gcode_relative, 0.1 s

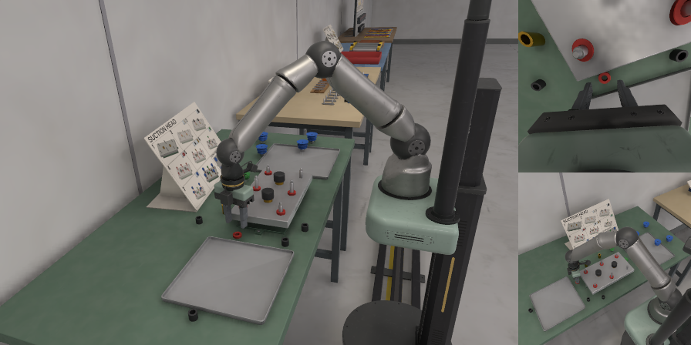R 503 312 56, 0 0 -100, -97 24 0, 46. Base. Camera 60 1218 700, 33 -84 -44, -94 -35 -5

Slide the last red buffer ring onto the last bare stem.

G91 G1 X0.0 Y0.0 Z-6.2
